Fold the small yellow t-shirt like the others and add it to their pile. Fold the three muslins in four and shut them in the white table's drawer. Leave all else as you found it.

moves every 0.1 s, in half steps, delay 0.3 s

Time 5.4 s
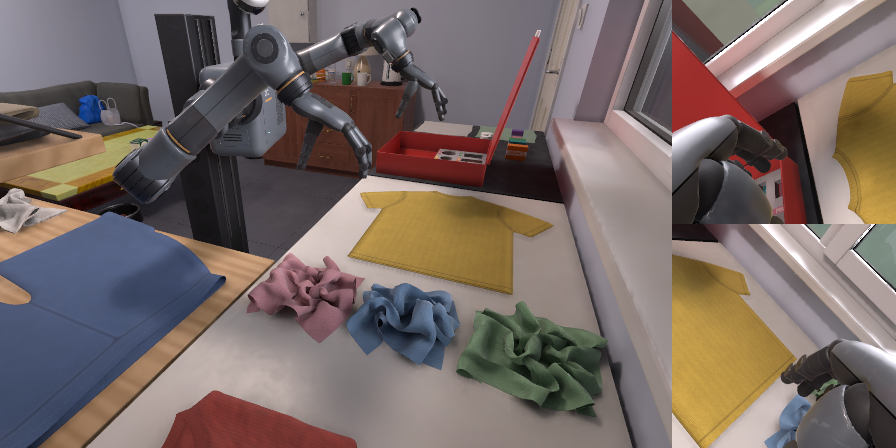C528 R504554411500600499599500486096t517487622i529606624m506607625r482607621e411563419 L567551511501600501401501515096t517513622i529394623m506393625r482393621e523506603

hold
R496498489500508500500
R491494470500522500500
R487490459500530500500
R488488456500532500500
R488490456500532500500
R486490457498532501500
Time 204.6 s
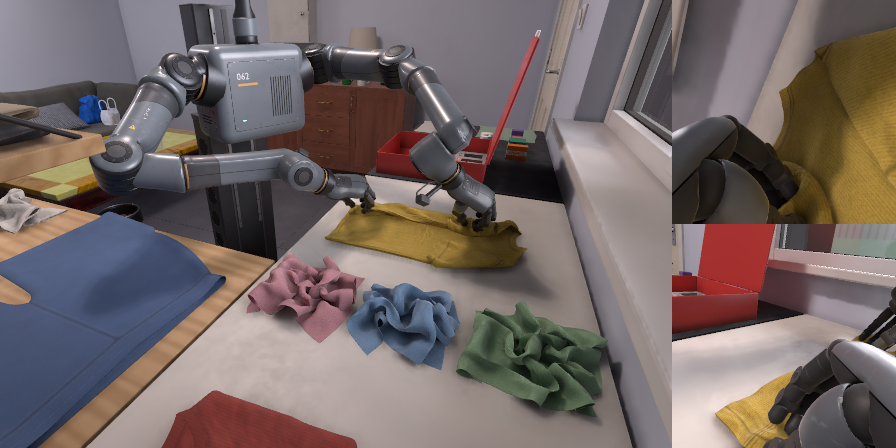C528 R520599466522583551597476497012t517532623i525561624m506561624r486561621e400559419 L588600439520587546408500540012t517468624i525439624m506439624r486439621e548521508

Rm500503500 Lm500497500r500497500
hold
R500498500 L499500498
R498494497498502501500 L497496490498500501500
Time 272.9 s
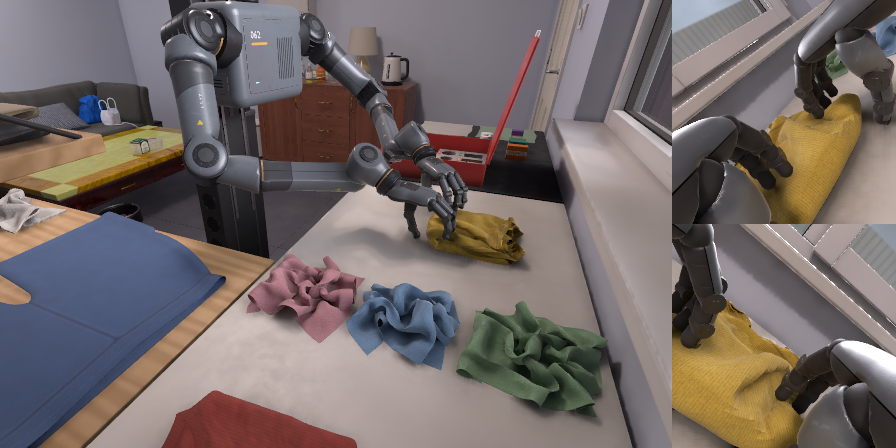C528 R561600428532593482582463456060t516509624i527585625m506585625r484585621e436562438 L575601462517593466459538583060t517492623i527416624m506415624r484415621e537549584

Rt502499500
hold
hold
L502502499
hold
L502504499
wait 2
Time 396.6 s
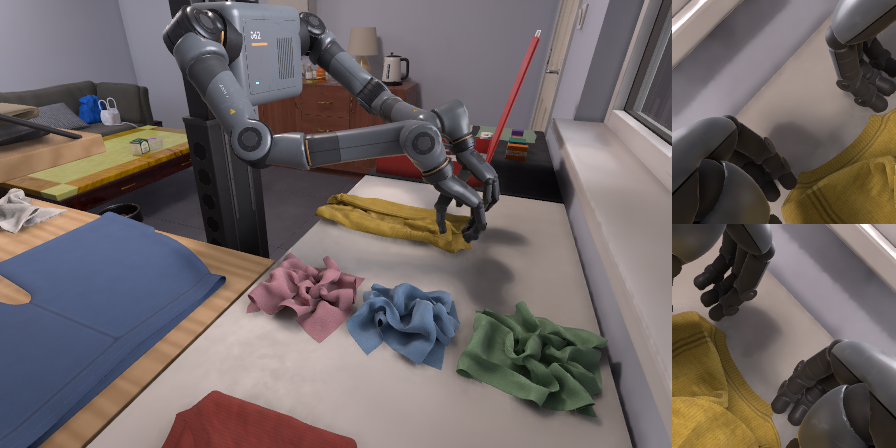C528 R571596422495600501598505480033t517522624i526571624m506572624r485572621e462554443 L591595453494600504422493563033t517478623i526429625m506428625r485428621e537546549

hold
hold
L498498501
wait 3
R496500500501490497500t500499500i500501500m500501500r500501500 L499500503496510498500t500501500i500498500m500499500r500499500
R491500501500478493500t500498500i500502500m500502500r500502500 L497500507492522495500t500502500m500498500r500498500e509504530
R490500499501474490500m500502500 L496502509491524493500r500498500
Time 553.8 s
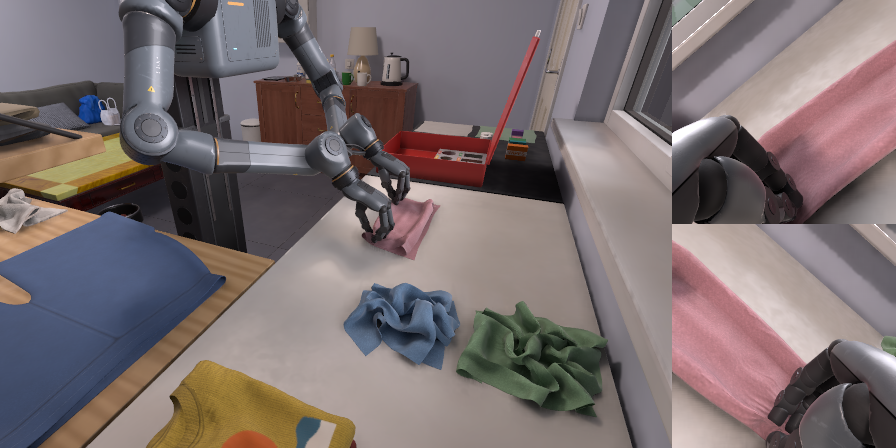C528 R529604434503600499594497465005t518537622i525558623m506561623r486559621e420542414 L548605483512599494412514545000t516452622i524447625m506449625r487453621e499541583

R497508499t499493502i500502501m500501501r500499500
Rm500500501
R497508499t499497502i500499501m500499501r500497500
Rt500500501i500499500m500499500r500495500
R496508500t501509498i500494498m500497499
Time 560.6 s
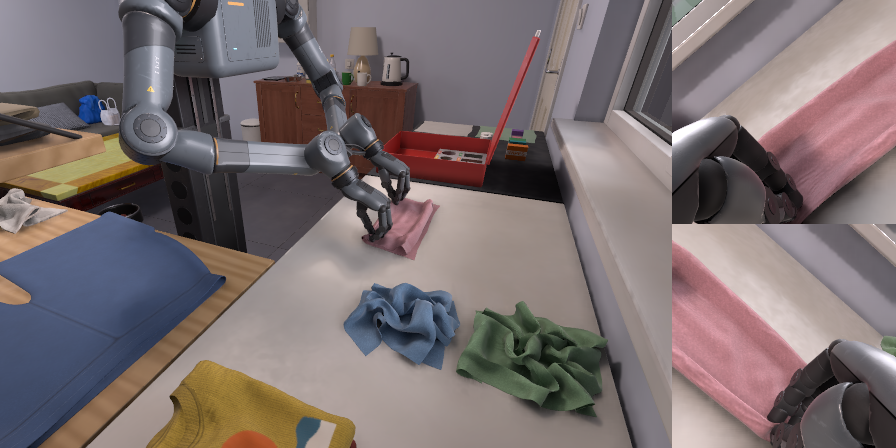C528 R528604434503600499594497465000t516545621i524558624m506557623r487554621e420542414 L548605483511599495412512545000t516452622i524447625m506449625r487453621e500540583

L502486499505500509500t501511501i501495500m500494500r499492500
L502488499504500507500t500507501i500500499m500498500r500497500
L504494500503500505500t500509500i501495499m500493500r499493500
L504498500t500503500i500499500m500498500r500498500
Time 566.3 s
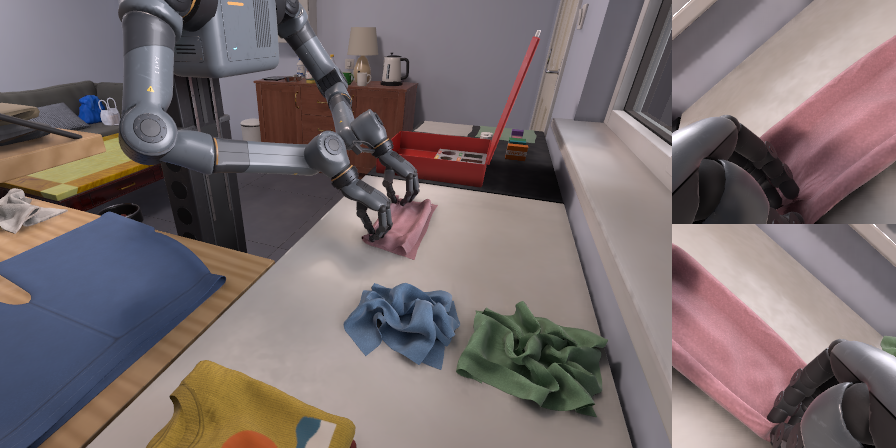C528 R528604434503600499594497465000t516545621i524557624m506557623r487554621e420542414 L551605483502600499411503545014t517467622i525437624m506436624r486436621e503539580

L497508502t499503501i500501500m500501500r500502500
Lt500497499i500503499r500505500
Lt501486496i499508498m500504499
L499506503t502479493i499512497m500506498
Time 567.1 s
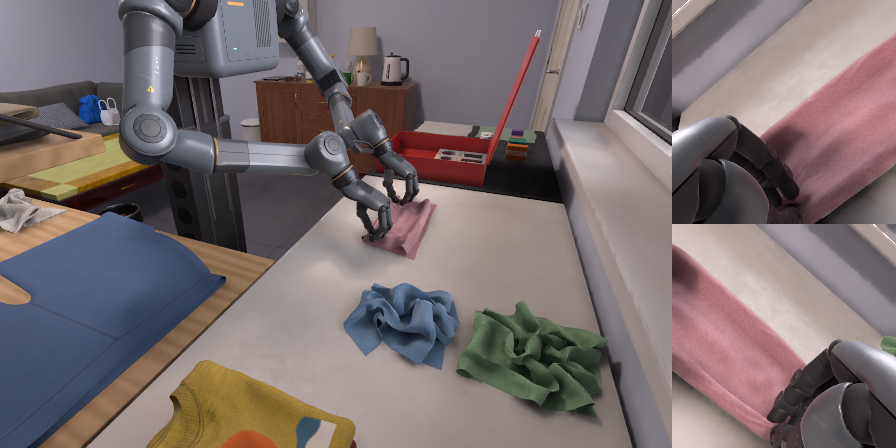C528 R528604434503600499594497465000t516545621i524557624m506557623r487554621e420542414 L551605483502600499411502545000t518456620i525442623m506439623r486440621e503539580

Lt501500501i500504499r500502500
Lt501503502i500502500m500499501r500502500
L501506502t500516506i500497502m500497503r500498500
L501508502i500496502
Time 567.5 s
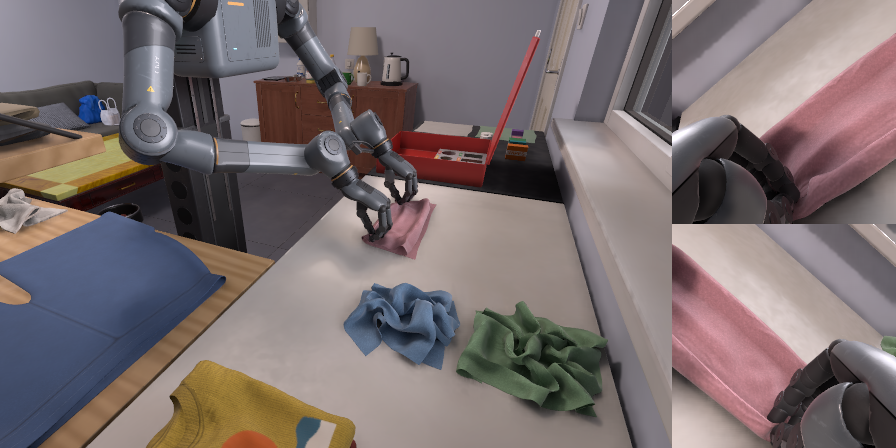C528 R528604434503600499594497465000t516545621i524557624m506557623r487554621e420542414 L551605483502600499411502545000t517450617i524443623m506443622r486442621e503539580

R502500499500500500500 L502502499500500500500i500495503m500496503
Lt500508502i500495502
R502502499r500499500 Lt500506501i500496501
Lt500505501m500496501
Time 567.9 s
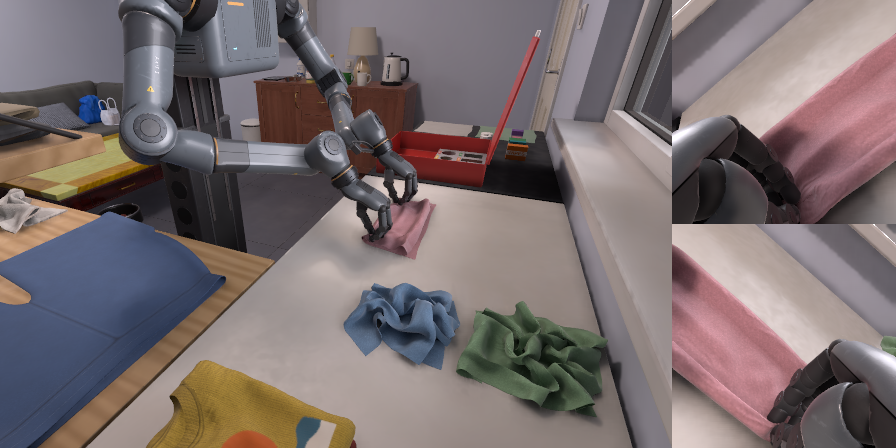C528 R528604434503600499594497465000t516545621i524557624m506557623r487554621e420542414 L551605483503600499411503545002t517461622i524442624m506442624r486441621e503539580

hold
Lt500502501i500500501m500499501r500502500
Lt501493498i500506498m500503499r501506500
Lt502483494i499511496m500506498
Lt502478492i499513495m500508497r500505500
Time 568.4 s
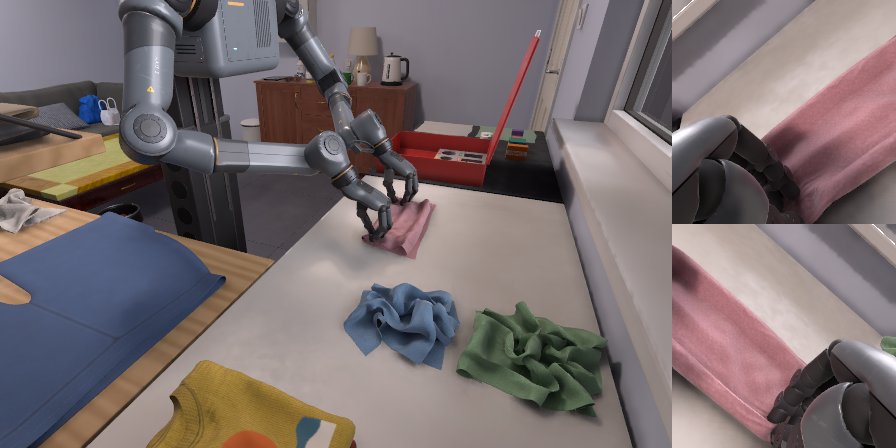C528 R528604434503600499594497465000t516545621i524557624m506557623r487553621e420542414 L551605483503600499411503545010t517466623i525439625m506440625r486440621e503539580

Lt501486494i499508497m500505498
L500504500t501491496
L500506500t502494498i500506498m500501500r500501500
Lt501497499i500504499m500500501
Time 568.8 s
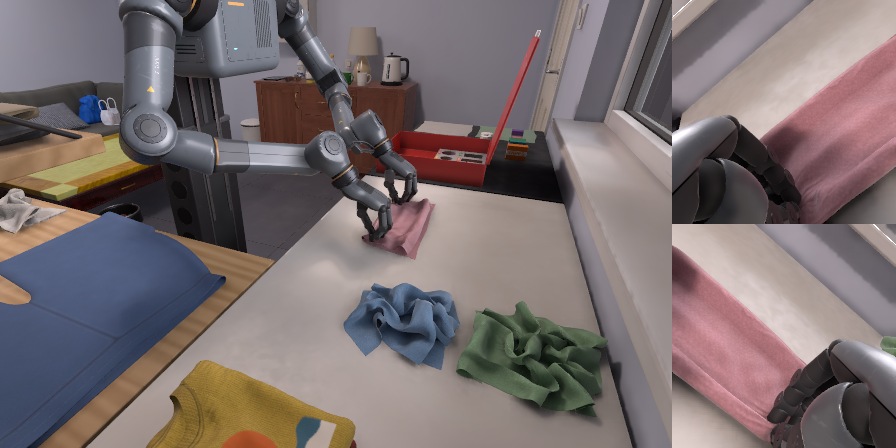C528 R528604434503600499594497465000t516545621i524557624m506557623r487553621e420542414 L551605483503600499411503545000t517455620i524446623m506446623r487446621e503539580

Lt501499500i500503500m500499501r500501500
Lt500508503i500495502m500495502r499494500
Lt500504503i500499502m500500502r500504500
Lt500501502i500502501m500502501r501506500
Lt500499501i500504500m500503501r501506499
Lt500498500i500505499m500504500r500503499
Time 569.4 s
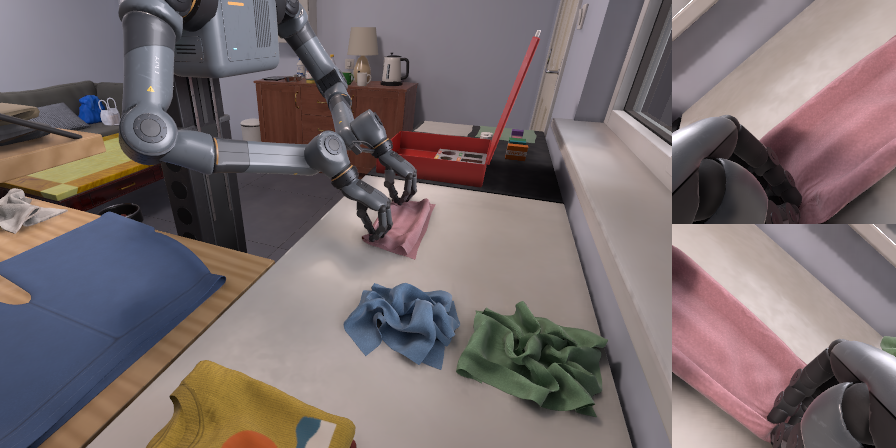C528 R528604434503600499594497465000t516545621i524557624m506557623r487553621e420542414 L551605483503600499411503545000t517459622i524446624m506446624r487445622e503539580

L499508503t500497500i500505499m500505500
Lt500496500
L499506503m500503500
Lt501492497i499507498m500502499
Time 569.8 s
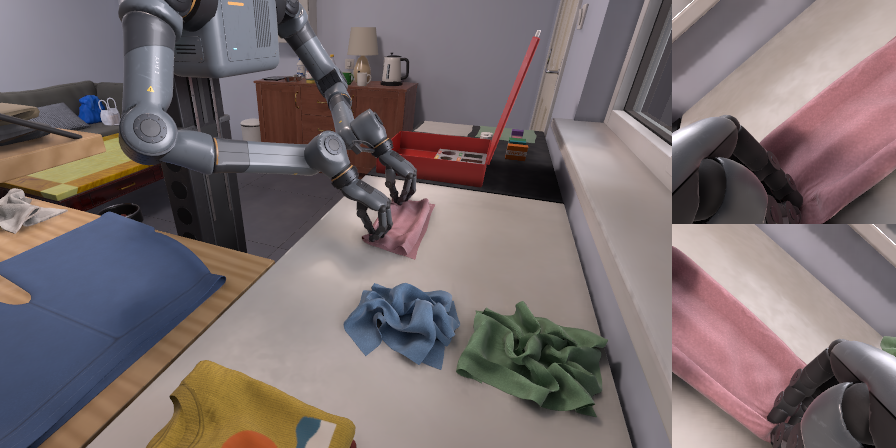C528 R528604434503600499594497465000t516545621i524557624m506557623r487553621e420542414 L551605483503600499411503545000t516458623i524448625m506450624r487452621e503539580

Lt503478490i499516493m500507496
Lt506466481i498523489m500510494
Lt506464480i498523488m500511494
hold
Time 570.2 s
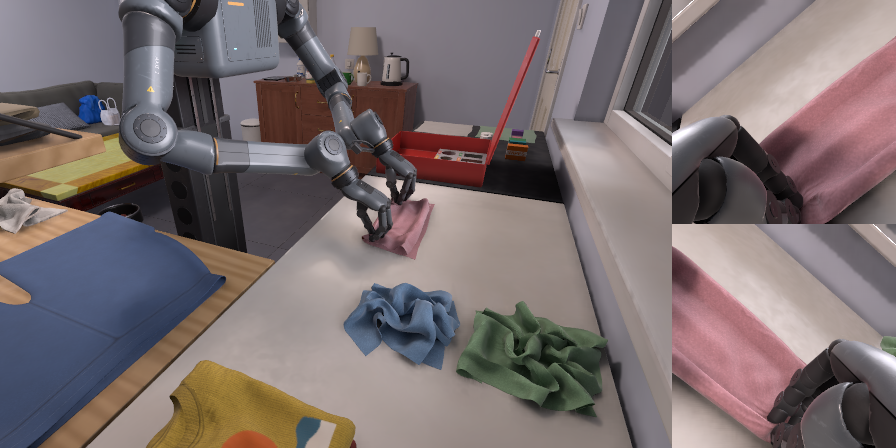C528 R528604434503600499594497465000t516545621i524557624m506557623r487553621e420542414 L551605483503600499411503545000t516457623i524449625m506452624r487452621e503539580

hold
hold
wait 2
L500508500
hold
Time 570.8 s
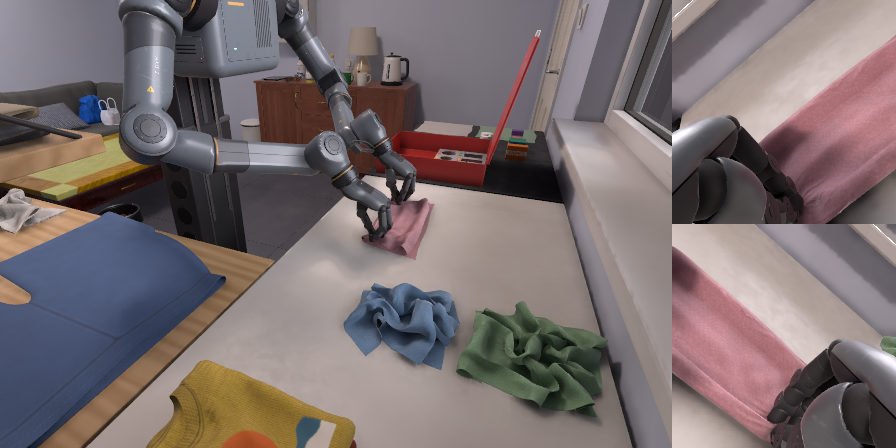C528 R528604434503600499594497465000t516545621i524557624m506557623r487553621e420542414 L551605483503600499411503545000t515455623i524449625m506452624r487452621e503539580

L499506503
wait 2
R500500500
R502492499 L501496502
R505482497 L503486501
R506478499 L503480498
R506476499 L503476498
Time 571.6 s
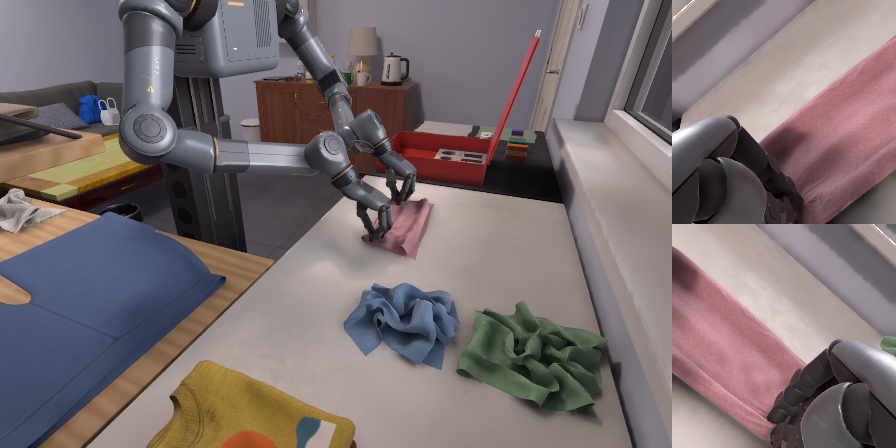C528 R528604434503600499594497465000t516545621i524557624m506557623r487553621e420542414 L551604483502600499411503545000t515454623i524449625m506451625r487452621e503539580

R505476497 L504474500
R504478500 L504478500
R502488499 L502488499
R502496499
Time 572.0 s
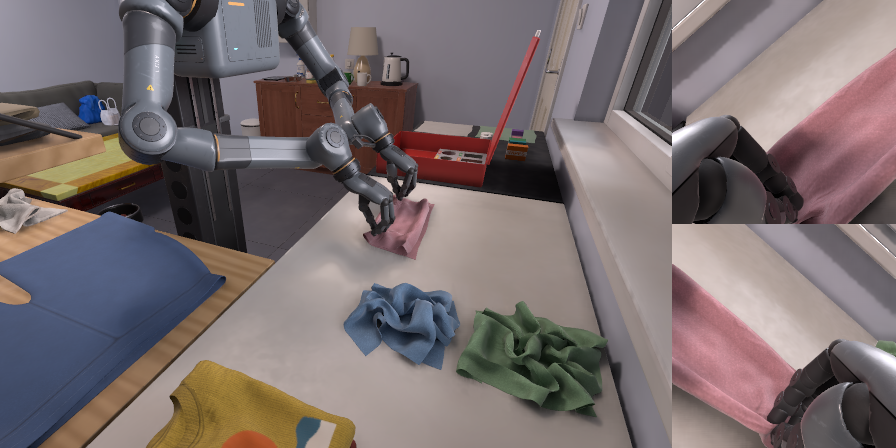C528 R530599434503600499594497465000t516545621i524557624m506557623r487553621e420541412 L552600483502600499411503545000t515454623i524449625m506451625r487452621e504538581

Lt501503501i500500499m500498500r500496500
hold
L500500500m500498500
Lt501492497i499507498m500501499
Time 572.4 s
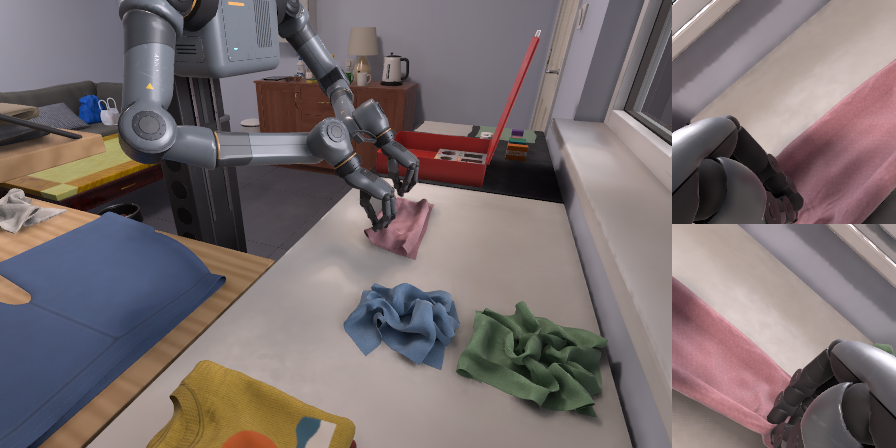C528 R530597433503600499594497465000t516545621i524557624m506557623r487553621e421541412 L552598482502600499411503545000t516455623i524448625m506451625r487452621e504538581

hold
Lt500497499i500504499m500500499
Lt500501500i500502499m500499500
hold
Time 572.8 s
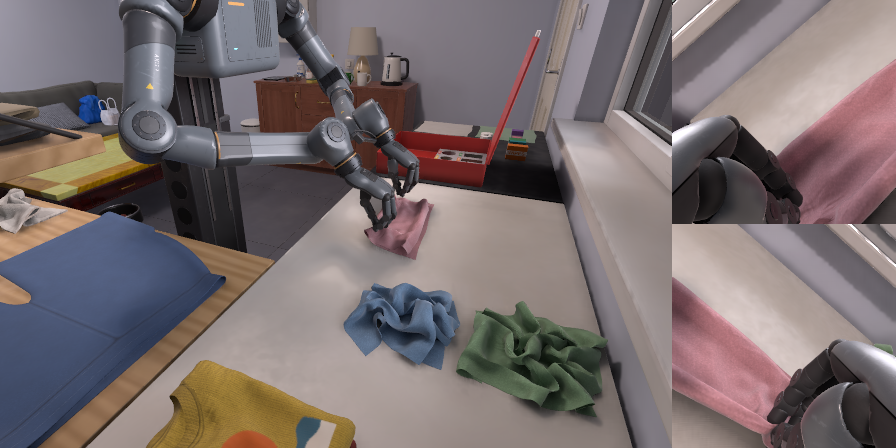C528 R530597434503600499594497465000t516545621i524557624m506557623r487553621e421541412 L552598482502600499411503545000t516456623i524447625m506449624r487448621e504538581

Lt500499499
Li500503499
Lt500498499
Lt500499499i500502499
L498502501t500502500i500499500m500497501r500497500
L498502501499500498500t500507500i500495500m500494501r500495500
L498502501t500511501i501490501m500490501r499491500
L499502503t500507501i500495500m500495500r500495500
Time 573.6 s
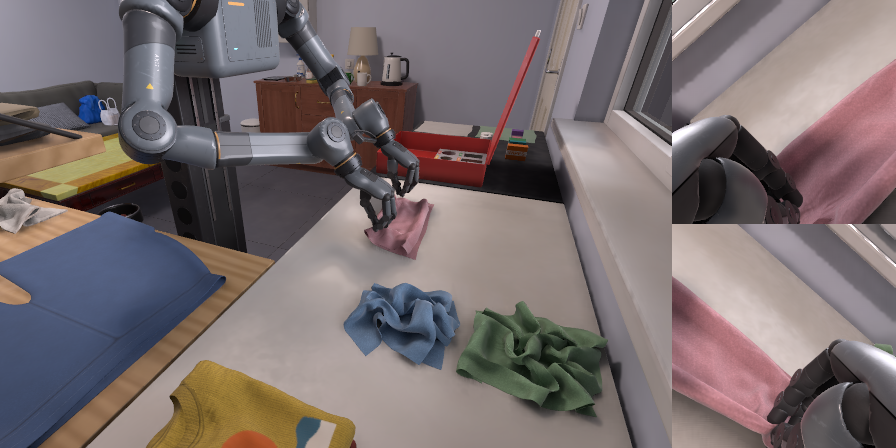C528 R530597434503600499594497465000t516545621i524557624m506557623r487553621e421541412 L552598482502600499411503545000t516458623i524446625m506448624r487448621e504538581

L499502503499500498500t500508501i501493500m500493500r499493500
L498502501t500504500i500497499m500496499r500496500
L498502501t500506500i501494500m500494500r499494500
L498502501499500498500t500503500i500498500m500497500r500497500
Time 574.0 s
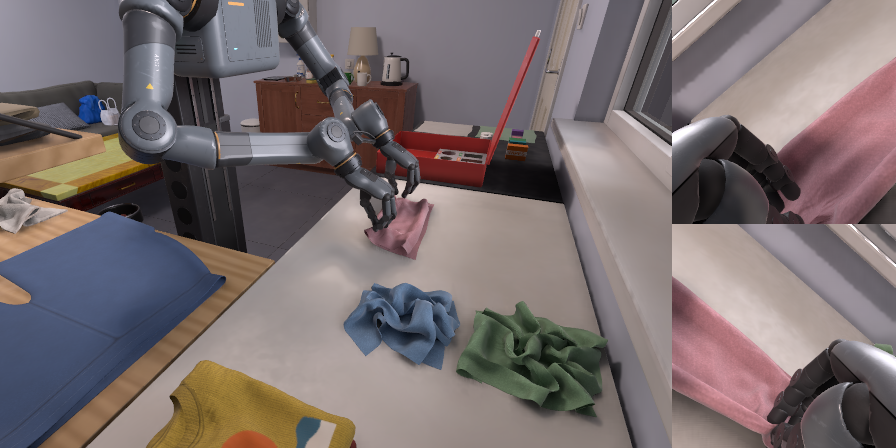C528 R530597434503600499594497465000t516545621i524557624m506557623r487553621e421541412 L552599483504600498411504545011t516467624i525439625m506440625r486440621e504538582

Lt501505500i500495500m500495500r499494500
L498502501i500497500r500496500
L498504501499500498500t500506500i501494500m500494500r499494500
Lt500503500i500497500m500497500r500497500
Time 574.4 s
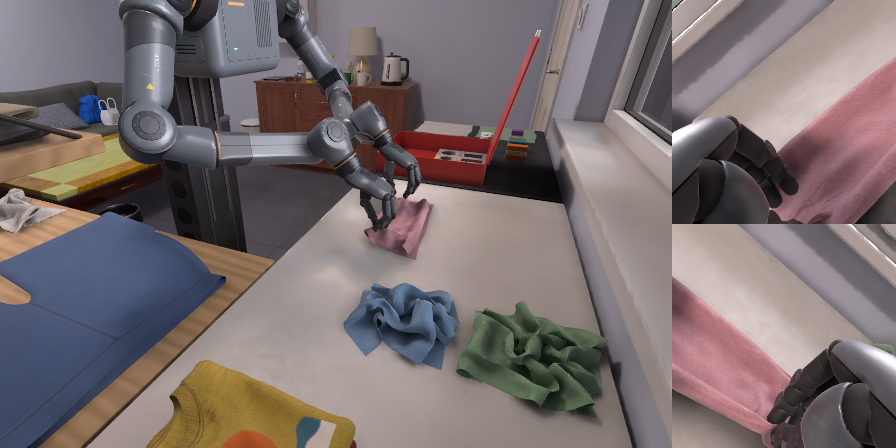C528 R530597434503600499594497465000t516545621i524557624m506557623r487553621e421541412 L552599483505600498411505545022t516473624i525434625m506434625r486434621e503539582

L498502501499500498500t500506500i501495500m500494500r500495500
L499504503m500496500r500496500
L499508503
L498508501
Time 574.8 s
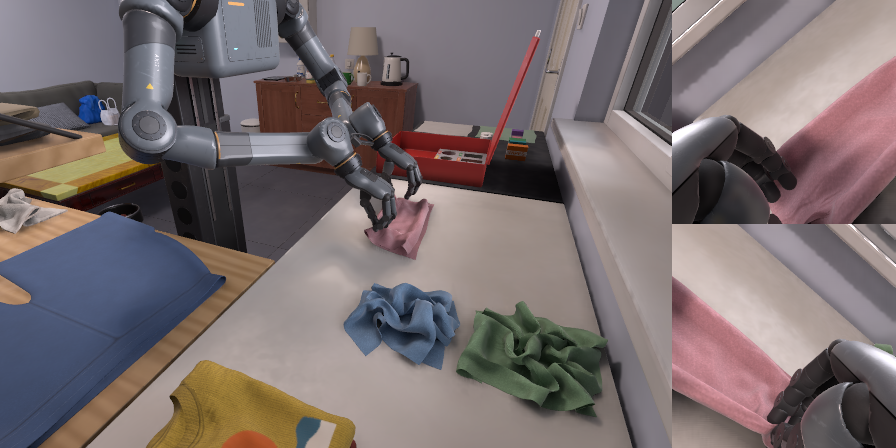C528 R530597434503600499594497465000t516545621i524557624m506557623r487553621e421541412 L552600483506600497411506545033t517478624i526428625m506428625r485428621e502539582

L497510499
L498510501
L498510501
L500508500
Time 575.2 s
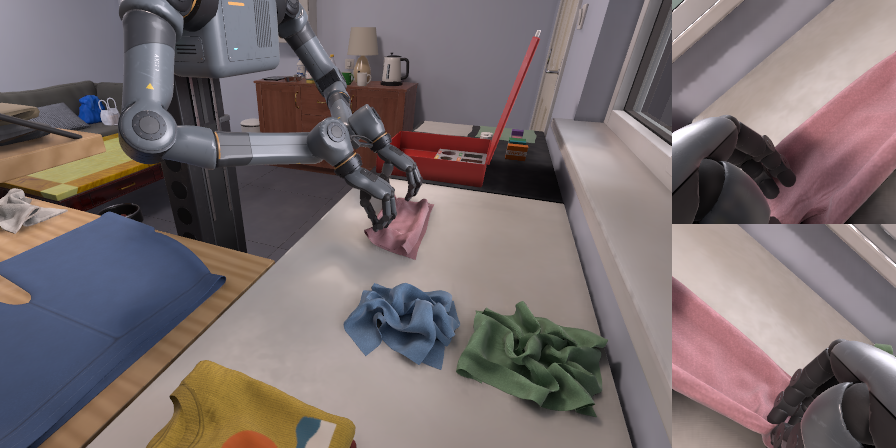C528 R530597434503600499594497465000t516545621i524557624m506557623r487553621e421541412 L551602483506600497411507545039t517481624i526426625m506425625r485425621e502539582

hold
hold
hold
L500500500
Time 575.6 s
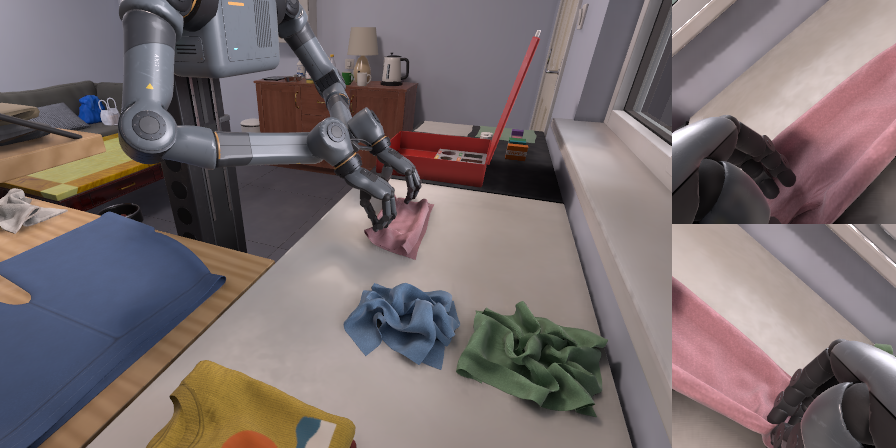C528 R530597434503600499594497465000t516545621i524557624m506557623r487553621e421541412 L551603484506600497411507545039t517481624i526426625m506425625r485425621e501540582

L500504500
L500506500
L500506500
L500506500
L500508500
L500508500
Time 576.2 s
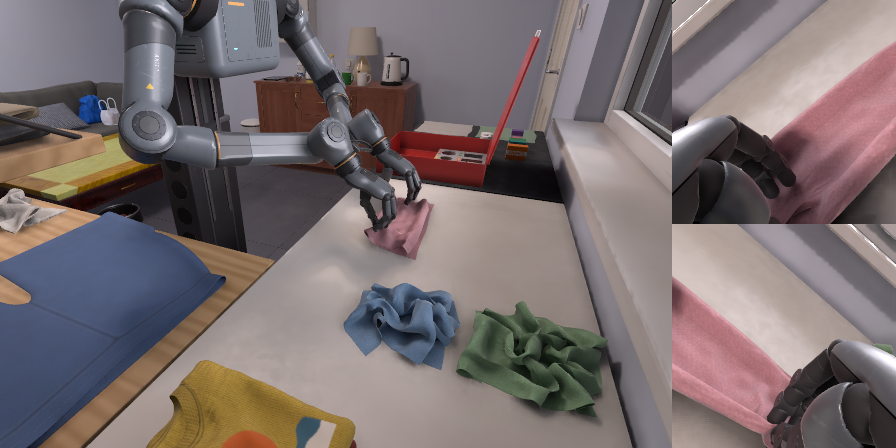C528 R530597434503600499594497465000t516545621i524557624m506557623r487553621e421541412 L551604484506600497411507545039t517481624i526426625m506425625r485425621e501540582

hold
hold
hold
hold
